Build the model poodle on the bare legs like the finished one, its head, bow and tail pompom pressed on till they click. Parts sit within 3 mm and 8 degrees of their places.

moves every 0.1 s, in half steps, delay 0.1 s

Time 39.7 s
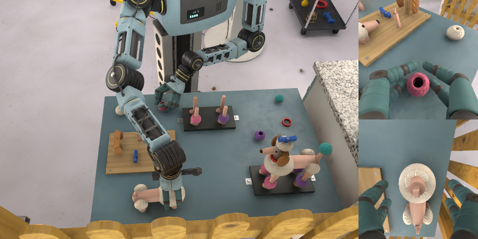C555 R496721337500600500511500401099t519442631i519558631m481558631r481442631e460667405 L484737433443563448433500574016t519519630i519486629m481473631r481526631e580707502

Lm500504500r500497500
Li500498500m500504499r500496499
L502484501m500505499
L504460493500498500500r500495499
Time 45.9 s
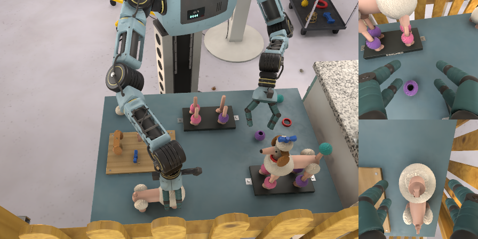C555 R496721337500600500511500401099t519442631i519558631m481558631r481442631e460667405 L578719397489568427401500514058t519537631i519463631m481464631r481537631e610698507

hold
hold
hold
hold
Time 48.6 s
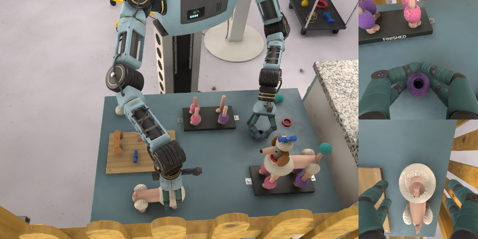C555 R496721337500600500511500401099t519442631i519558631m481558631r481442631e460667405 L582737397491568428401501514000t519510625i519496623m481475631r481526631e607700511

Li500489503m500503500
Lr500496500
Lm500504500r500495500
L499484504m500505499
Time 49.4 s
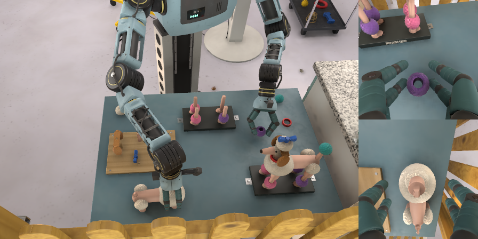C555 R496721337500600500511500401099t519442631i519558631m481558631r481442631e460667405 L580729398492569428401501512032t519525631i519476631m481473632r481527632e608700511

L435402554500474500500r500493498e462520495
L424408564500472500500e448524492
L415416572500470500500m500507498e435526486
L410424576500470500500m500508498r500492498e426526481
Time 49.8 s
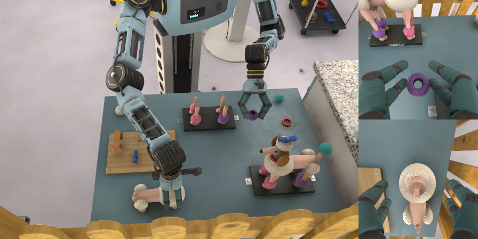C555 R496721337500600500511500401099t519442631i519558631m481558631r481442631e460667405 L570714407502569427400501498033t519525631i519476631m481473631r481526631e603703510

L405434579499470502500e419524477
L407448578499472502500m500509498
L413464573500478500500r500491498
L429486561500484500500
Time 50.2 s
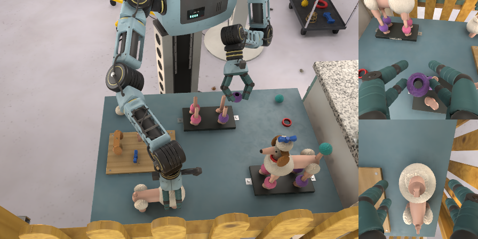C555 R496721337500600500511500401099t519442631i519558631m481558631r481442631e460667405 L556704418512568428401500483033t519525631i519476631m481474631r481526631e591707508

L453512543m500510498
L474522526
L488518513r500490497
Lm500510498
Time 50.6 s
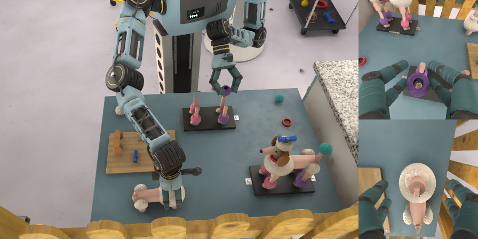C555 R496721337500600500511500401099t519442631i519558631m481558631r481442631e460667405 L547704426518568429403501476033t519525631i519476631m481474631r481526631e584708509

Lm500511498
Lr500489497
Lr500489498
Lm500512498
hold
Lr500488497
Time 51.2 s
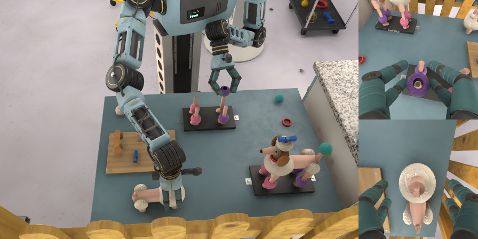C555 R496721337500600500511500401099t519442631i519558631m481558631r481442631e460667405 L546705426517568429403501477033t519525631i519476631m481474632r481526631e584708510

L503500503m500512497
hold
Lr500487497
Lm500513496
hold
Lr500486497
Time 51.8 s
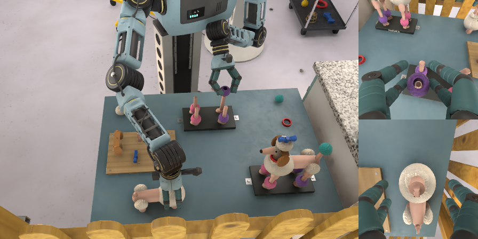C555 R496721337500600500511500401099t519442631i519558631m481558631r481442631e460667405 L547705426517568429403500477033t519525631i519476631m481475632r481526631e584708510

hold
L500502500
L500506500m500513496
L500510500r500485496
L502512501
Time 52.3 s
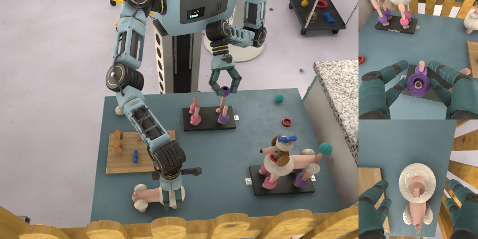C555 R496721337500600500511500401099t519442631i519558631m481558631r481442631e460667405 L547706426517568429403501477033t519525631i519476631m481475631r481526632e584708510

L502512501m500514496e510498501
L501512502
L501512502r500484495
L501512502
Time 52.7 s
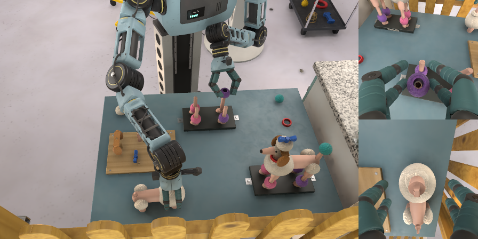C555 R496721337500600500511500401099t519442631i519558631m481558631r481442631e460667405 L547708426517568429403501477033t519525631i519476631m481475631r481526631e585708511

L501514502
L499512502m500515496
L499508502
Lr500484495
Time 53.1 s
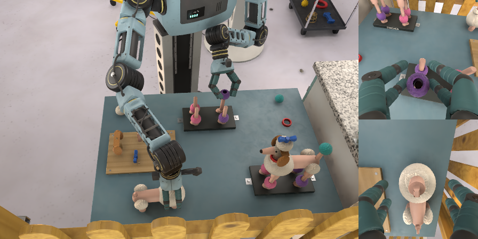C555 R496721337500600500511500401099t519442631i519558631m481558631r481442631e460667405 L547710426517568429403501477033t519525631i519476631m481474631r481525631e586708512

hold
hold
L501524502m500516495
L501548502r500483495
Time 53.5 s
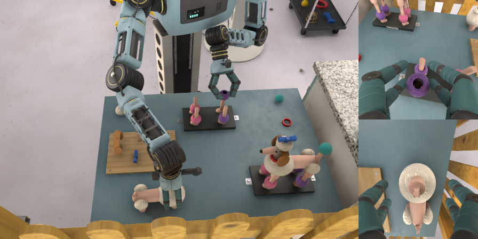C555 R496721337500600500511500401099t519442631i519558631m481558631r481442631e460667405 L547711426517568429403500477033t519525631i519476631m481474631r481525631e586708512

L501570504e518500526
L501578504m500517495e520498524
L501574504
L501562502500500500500t500507500i500493500m500510496r500490496
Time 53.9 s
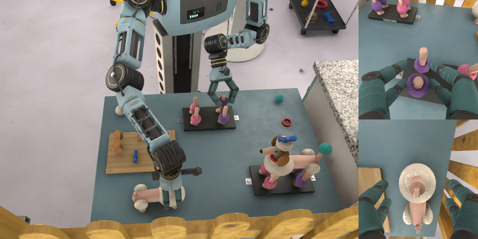C555 R496721337500600500511500401099t519442631i519558631m481558631r481442631e460667405 L547722426518568429403501476033t519525631i519476631m481474631r481525631e588708516

L501538502t500512500i500487500m500503498r500497498
L499518502t500511500m500501498r500499498
Lm500499499r500501499
Lm500497500r500503500
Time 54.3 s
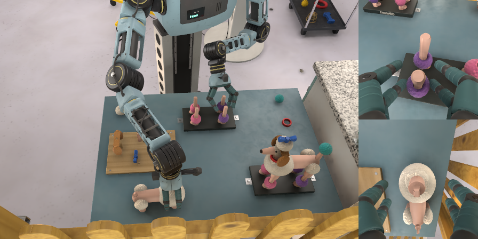C555 R496721337500600500511500401099t519442631i519558631m481558631r481442631e460667405 L547729426518568429403501476054t519535631i519465631m481473630r481527630e589708518

Lm500496500r500504500
Lm500495500r500506500
Lm500493501r500507501
L501500502m500494501r500507501
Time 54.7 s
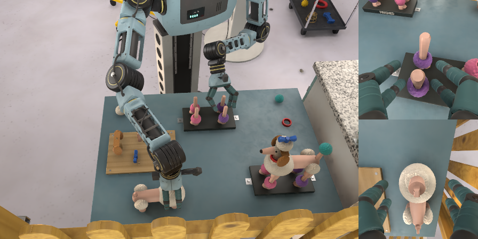C555 R496721337500600500511500401099t519442631i519558631m481558631r481442631e460667405 L547729426518568429403501476057t519537631i519463631m481470630r481530630e589708518

Lm500495501
hold
hold
R499524504 L501472502
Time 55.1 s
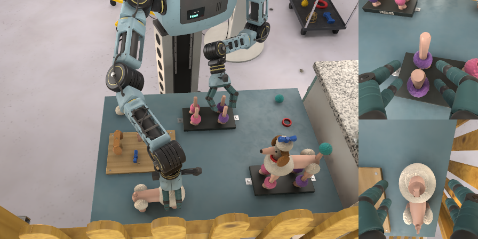C555 R496721337500600500511500401099t519442631i519558631m481558631r481442631e460667405 L547729426518568429403501476057t519537631i519463631m481464631r481537631e589708518

R498550506 L501444502
R498564506 L499410502e488500470
R498560506t500506500i500494500m500493500r500506500 L502392501e483500458
R499540504t500512500i500488500m500487500r500512500 L510390501e484500454
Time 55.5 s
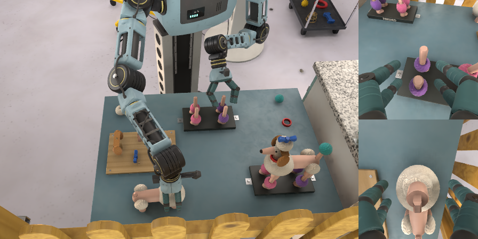C555 R496729337500600500511500401099t519443631i519558631m481558631r481442631e461669405 L547719426518568429403501476057t519537631i519463631m481463631r481537631e588708516

R501520504t500512500i500488500r500512500 L523402500500498500500e487498457
Rt500512500i500488500m500488500r500512500 L547424497500494500500
Rt500505500m500492500 L571446491500490500500
Rt500523498i500464495m500463495r500535495 L596470486500486500500
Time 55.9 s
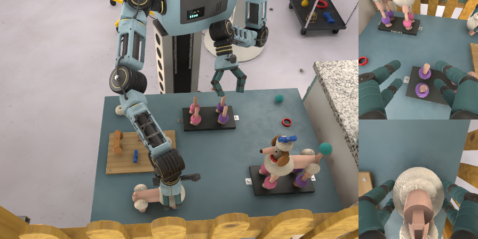C555 R496733337500600500511500401076t519455631i519546631m481547631r481454631e462671406 L550705425518569430403501476057t519537631i519463631m481463631r481537631e586708509

Rt500540490i500441479m500440478r500559479 L613490482500486500500e547490511
Rt500549482i500433465m500432464r500567465 L625504484500484500500e557488525
Rt499545485i500437469m500436468r500564469 L628510488498484499500e559486533
Rt499539489i500441475m500441475r500558476 L630512495500484500500e555484541
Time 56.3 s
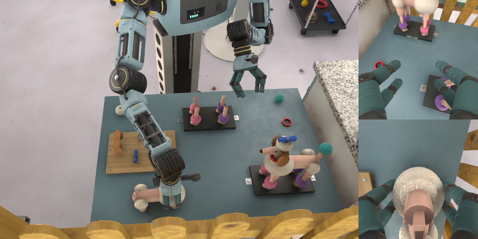C555 R496733337500600500511500401068t520459630i519543631m481543631r481458631e462671406 L570702422524569432405500467057t519537631i519463631m481463631r481537631e592707511

Rt499533493i500448482m500447482r500551483 L629512501501484498500e553484542
Rt499528495i500455487m500454487r500544488 L627508507501486498500e550480543
Rt499525496i500459490m500458490r500540491 L622502510500486500500e547480540
Rt499523497i500462492m500461491r500537492 L605492511
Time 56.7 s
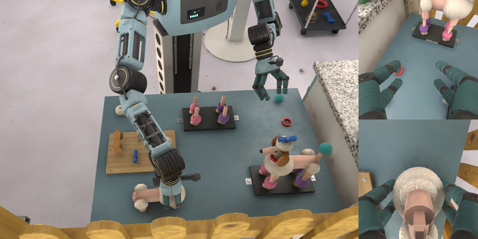C555 R496733337500600500511500401068t520458630i519543631m481544631r481457631e462671406 L591704422529569434408500460057t519537631i519463631m481463631r481537631e602704518

Rt499522497i500463492m500462492r500536493 L581486508
L548488505
Rt498524497i501462492m501461492r501537493 L524492505499498498500
Rm501460491r501539492 L508496502
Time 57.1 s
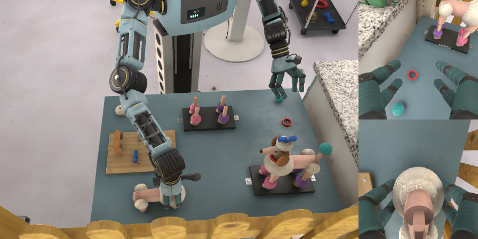C555 R496733337500600500511500401069t520458630i519543631m481543631r481457631e462671406 L604702423531570435410500457057t519537631i519463631m481463631r481537631e607701522

Rt499525496i501461491r501539491
Rt499526496i501459490m501458489r501541490
Rt499527496i501458490m501457489r501542490
Ri501458490m501457489r501542490
Ri501459490m501457489r501541490
Ri501459490m501458489r501541490 L498500501
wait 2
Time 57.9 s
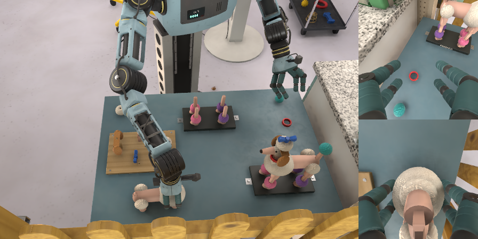C555 R496733337500600500511500401069t520458631i519543631m481543631r481457631e462671406 L605702423532569435410500456057t519537631i519463631m481463631r481537631e607701523

hold
R501472504500496500500
R504448509500492500500
R506428523500480500500t499526496i501459490m501458489r501541490
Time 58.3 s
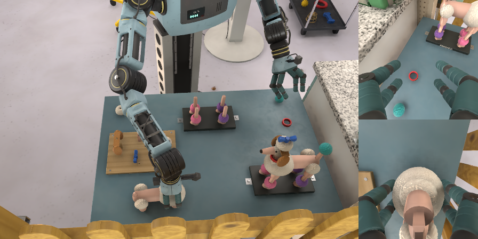C555 R496732338500600500511500401069t520458631i519543631m481543631r481457631e462671406 L605702423532569435410500456057t519537631i519463631m481463631r481537631e607701522

R509424536500468500500i501459490m501458489r501541490e461486499
R512428547500454500500i501459490m501458489r501541490
R514436554500442500500i501459490m501458490r501541491
R515448556502434501500i501460490m501458490r501541491
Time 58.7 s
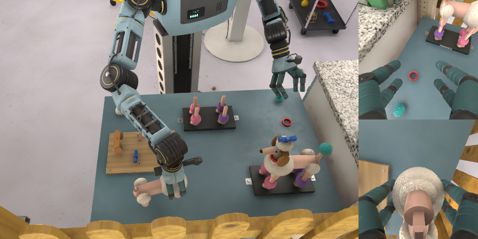C555 R498719343500600499530499405069t520458630i519543631m481543631r481457631e455669406 L604702423532569435410500456057t519537631i519463631m481463631r481537631e607701523

R516456554502430501500i501460490m501458489r501541490
R516462554501430502500i501459490m501458489r501541490
R515466556502430501500i501459490m501458489r501541490
R515470556500430500500i502459490m502458489r502541490
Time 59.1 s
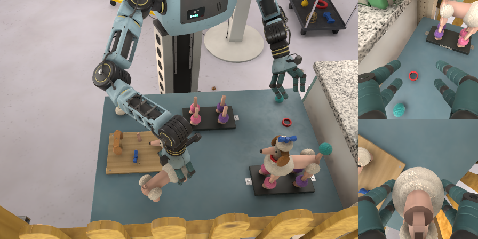C555 R501712352500600499565500424069t520458630i519543631m481543631r481457631e449668407 L605702423532569435410500456057t519537631i519463631m481463631r481537631e607701523

R517472559500430500500i502459490m502458489r502541490
R517474559500430500500i502459490m502458489r502541490
R517474559502430501500i502460490m502458489r502541490
R517476559502430501500i502460490m502458489r502541490
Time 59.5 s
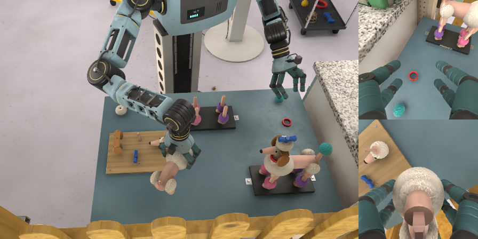C555 R503708361500600499589499455069t520458630i519543631m481543631r481457631e445668408 L605702423532569435410500456057t519537631i519463631m481463631r481537631e607701522

R519478559502430501500i502460490m502458489r502541490
R516480561499430502500i502460490m502458489r502541490
R518480561500430500500i502460491m502458490r502540491
R518480561500430500500i502460491m502458490r502540491
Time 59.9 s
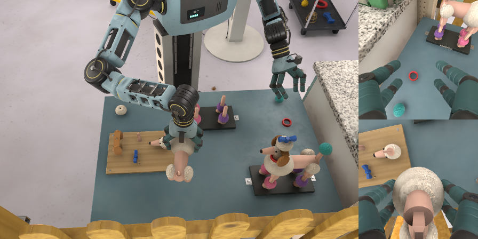C555 R506704370500600499600500494069t520458630i519543631m481543631r481457631e443667409 L605702423532569435410500456057t519537631i519463631m481463631r481537631e607701522

R518482561500430500500i502460490m502458489r502541490e488482497
R516482561500430500500i502459490m502458489r502541490e489474495
R516484561500430500500i502459490m502458489r502541490e493476494
R516484561500430500500i502459490m502458489r502541490
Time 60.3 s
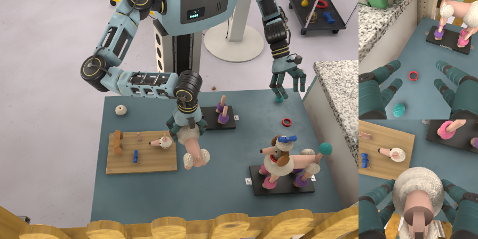C555 R509702380500600499594500534069t520458630i519543631m481543631r481457631e440665409 L605702423532569435410500456057t519537631i519463631m481463631r481537631e607701522

R518486561500430500500i502459490m502458489r502541490
R518486561500432500500i502459490m502458489r502541490
R519486559500432500500i502460490m502458489r502541490e504484493
R518486561500432500500i502460490m502458489r502541490e505480491
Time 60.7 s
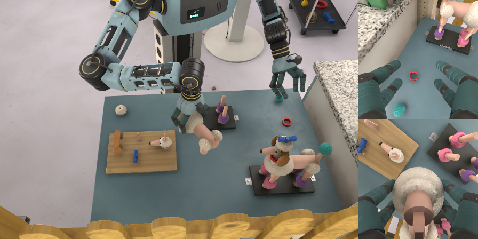C555 R512700390500600499573500569069t520458630i519543631m481543631r481457631e440663409 L605702423532569435410500456057t519537631i519463631m481463631r481537631e607701522

R518488561502430501500i502460490m502458489r502541490e507484491
R517490563502430501500i502460490m502458489r502540490
R517490563500432500500i502460491m502459490r502540491
R520492570500432500500i502460491m502459490r502540491e515490490
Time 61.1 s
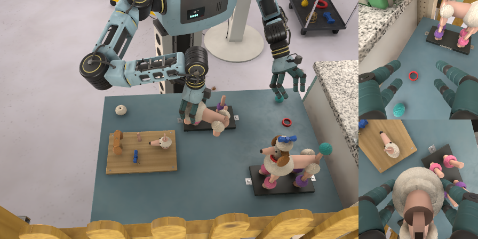C555 R515698400500600500539500592069t520458630i519543631m481543631r481457631e441660407 L605702423532569435410500456057t519537631i519463631m481463631r481537631e607701522

R522494575500434500500i503460491m502459490r503540491e520486487
R525500582500442500500i503459490m503458489r503541490
R524506584500454500500t498526496i503459490m503458489r503541490
R518518568500470500500i503459490m503458489r503541490
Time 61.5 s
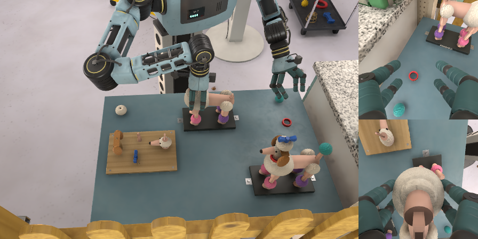C555 R519698413500600499504501600069t520458630i519543631m481543631r481457631e444659406 L605702423532569435410500456057t519537631i519463631m481463631r481537631e607701522

R512526547502484499500i503459490m503458489r503541490
R505522526i503459490m503458489r503541490
Rt499527496i503459490m503458489r503541490
Ri503459490m503458489r503541490
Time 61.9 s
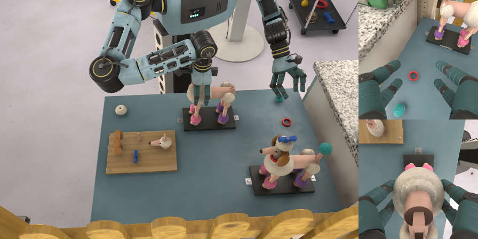C555 R521701420500600500494500600069t519458631i519543631m481544631r481457631e448662405 L605702423532569435410500456057t519537631i519463631m481463631r481537631e607701522

Ri503459490m503458489r503541490
Ri503459490m503458489r503541490
Ri503459490m503458489r503541490
Ri503459490m503458489r503541490
Ri503459490m503458489r503541490
R499500502i503459490m503458489r503541490
Ri503459490m503458489r503541490
Ri503459490m503458489r503541490
R498498501i503459490m503458489r503541490
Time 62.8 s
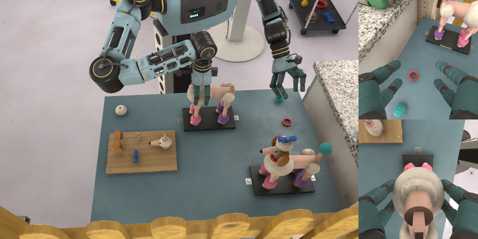C555 R521702420500600500494500600069t519458631i519543631m481544631r481457631e448662405 L605702423532569435410500456057t519537631i519463631m481463631r481537631e607701522

Ri503459490m503458489r503541490
Ri503459490m503458489r503541490
R499498502i503459490m503458489r503541490
R499500502i503459490m503458489r503541490
R499504502i503459490m503458489r503541490
R499508502i503459490m503458489r503541490
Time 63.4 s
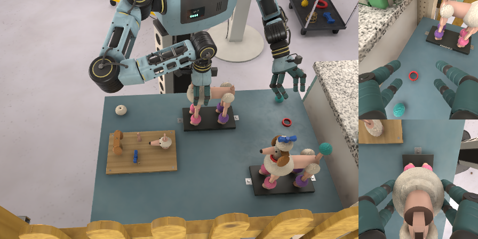C555 R521702420500600500494500600069t519458631i519543631m481544631r481457631e448662405 L605702423532569435410500456057t519537631i519463631m481463631r481537631e607701522

R497510503501500498500i503459490m503458489r503541490
R498512501i503459490m503458489r503541490
R499510502i503459490m503458489r503541490
R499510502i503459490m503458489r503541490
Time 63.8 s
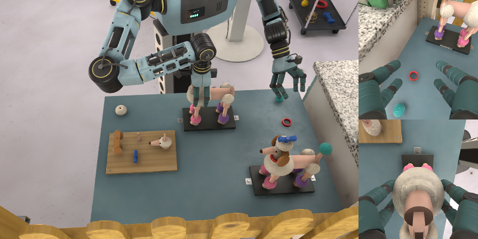C555 R521703420501600501494499600069t519458631i519543631m481544631r481457631e447663406 L605702423532569435410500456057t519537631i519463631m481463631r481537631e607701522

R499510502i503459490m503458489r503541490
R499512502i503459490m503458489r503541490
R499512502i503459490m503458489r503541490
R499512502i503459490m503458489r503541490
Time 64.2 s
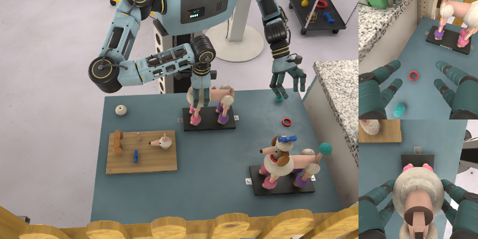C555 R521706420501600501494499600069t519458631i519543631m481543631r481457631e446663406 L605702423532569435410500456057t519537631i519463631m481463631r481537631e607701522

R499510502i503459489m503458489r503541490
R499508502i503459489m503458489r503541490
Ri503459490m503458489r503541490
R499502502t499514500i502479498m502478498r502522498
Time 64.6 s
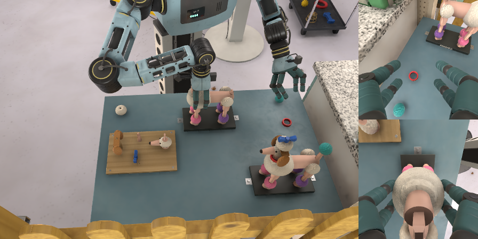C555 R521708420501600501494499600069t519458631i519543631m481543631r481457631e446664407 L605702423532569435410500456057t519537631i519463631m481463631r481537631e607701522

Rt500501500i500501500m500501500r500501500
Rt500498500i500502500m500502500r500498500
Rt500496500i500504500m500504500r500496500
Rt500489500i500509500m500509500r500490500
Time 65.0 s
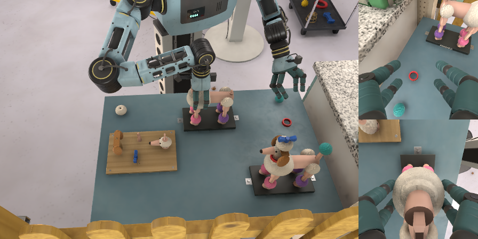C555 R521708420501600501494499600073t519456631i519545631m481546631r481455631e446664407 L605702423532569435410500456057t519537631i519463631m481463631r481537631e607701522

Rt499483500i500516500m500515500r500484500
Rt499488500i500512500m500511500r500489500
Rt499495500i500506500m500505500
Rt500501500r500500499
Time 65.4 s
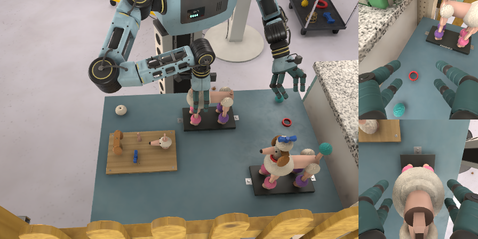C555 R521708420501600501494499600101t519441631i519558631m481558631r481442632e446664407 L605702423532569435410500456057t519537631i519463631m481463631r481537631e607701522

Ri500499500
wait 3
R499474502
R498450501500502500500
R498436499498510499500
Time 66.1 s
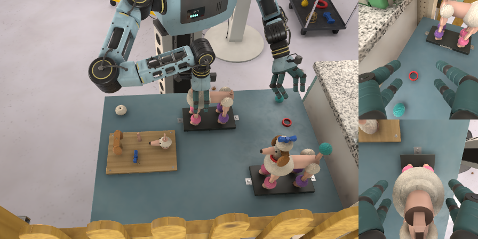C555 R521708420501600501494499600100t519442631i519558631m481559631r481442631e446664407 L605702423532569435410500456057t519537631i519463631m481463631r481537631e607701522

R499436498497522497500e502460486
R498438493496544493500e493456490
R498442487495562488500e481462495
R497450480496578484500e477474502
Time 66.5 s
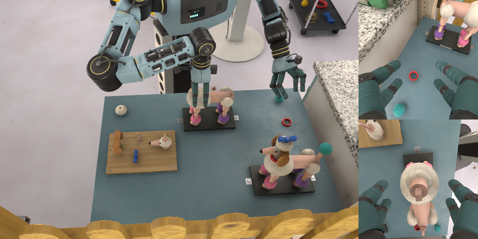C555 R521698420502600499502501600100t519442631i519558631m481559631r481442631e446658405 L605702423532569435410500456057t519537631i519463631m481463631r481537631e607701522

R497460474497586480500t500506500i500495499m500495499r500507500e473482507
R494470469500590479500t500512500i500489499m500489499r500513500
R494478463502590478500t500512500i500489500m500489500r500513500
R491488460503590476500t500505500i500489500m500489500r500506500
